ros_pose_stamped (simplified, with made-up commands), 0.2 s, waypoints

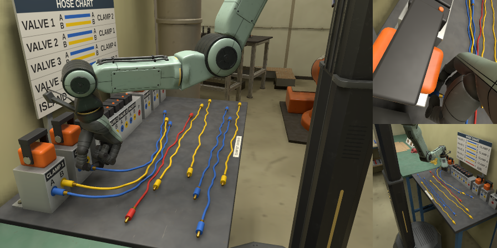R 539 262 42, 14 38 -91, -26 -87 -41, 1, tips 23 41 128, 26 68 131, 8 54 75, -14 52 67. Base. Camera 154 866 462, 19 -90 -39, -98 -21 0
pose: {position: {x: 0.5390, y: 0.2623, z: 0.0420}, orientation: {x: -0.967, y: 0.145, z: -0.043, w: 0.205}}
gripper: {position: 0.0010}
thumb: {thumb_x: 0.0226, thumb_y: 0.0410, thumb_z: 0.1282}
index: {index_x: 0.0259, index_y: 0.0682, index_z: 0.1309}
middle: {middle_x: 0.0083, middle_y: 0.0539, middle_z: 0.0751}
ring: {ring_x: -0.0143, ring_y: 0.0523, ring_z: 0.0671}
base: {forward: 0.0000, left: 0.0000, turn_left: 0.000}

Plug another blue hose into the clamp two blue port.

pose: {position: {x: 0.5406, y: 0.2626, z: 0.0420}, orientation: {x: -0.967, y: 0.145, z: -0.044, w: 0.205}}
gripper: {position: 0.0000}
thumb: {thumb_x: 0.0250, thumb_y: 0.0600, thumb_z: 0.1187}
index: {index_x: 0.0283, index_y: 0.0501, index_z: 0.1193}
middle: {middle_x: 0.0083, middle_y: 0.0539, middle_z: 0.0752}
ring: {ring_x: -0.0138, ring_y: 0.0517, ring_z: 0.0669}
